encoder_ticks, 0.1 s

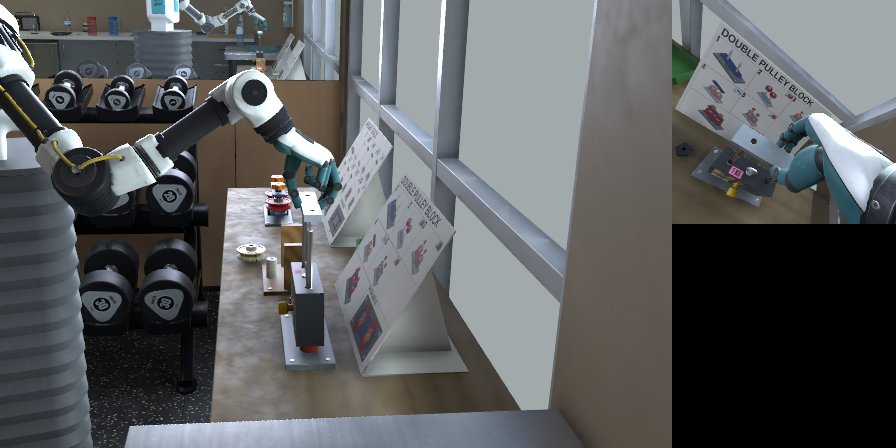R joints 29 43 94 34 -86 16, 529 -493 280, 1 1 -100, 96 -26 1, 26, tips 15 25 124, 23 66 126, 7 66 125, -10 43 56, -22 42 51. Torso joints 447. Base. Camera 59 -1771 661, 36 88 -30, 93 -37 2
2380,2543,3117,2437,1073,2229,26,15,25,124,23,66,126,7,66,125,-10,43,56,-22,42,51,447,0,0,2048

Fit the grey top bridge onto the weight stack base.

2374,2541,3117,2433,1081,2230,11,19,50,117,22,52,121,6,55,120,-10,43,56,-21,41,52,447,0,0,2048
